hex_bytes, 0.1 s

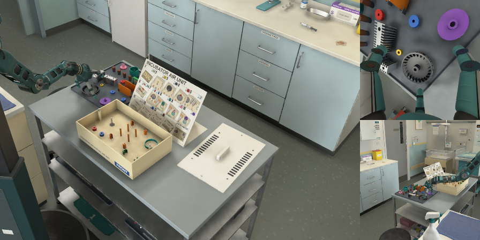R -448 1246 1747, 24 93 29, -60 37 -70, 148, tips 0 -84 153, 73 42 153, -73 42 153. Base. Camera 1308, 3 65 76, 100 -4 0

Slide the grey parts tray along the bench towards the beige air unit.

80A83085E800800800000800800800800800800800800800800800800
